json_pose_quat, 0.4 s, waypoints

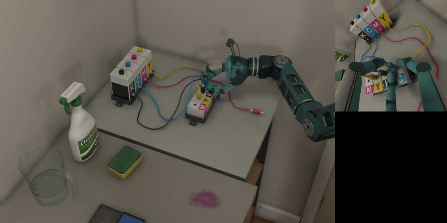R 663 35 932, 62 52 -58, -18 -63 -76, 29, tips 0 -25 153, 19 11 152, -18 11 152. Base. Camera -271 784 1960, 60 -38 -70, -55 -84 -2
{"arm": {"position": [0.663, 0.035, 0.932], "rotation": [0.370, -0.862, 0.220, -0.267], "gripper": 0.029, "thumb": [0.000, -0.025, 0.153], "index": [0.019, 0.011, 0.152], "middle": [-0.018, 0.011, 0.152]}, "base": [0.000, 0.000, 0.000]}

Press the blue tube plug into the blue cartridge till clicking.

{"arm": {"position": [0.665, 0.034, 0.936], "rotation": [0.255, -0.917, 0.234, -0.196], "gripper": 0.028, "thumb": [0.000, -0.022, 0.153], "middle": [-0.019, 0.011, 0.152]}}
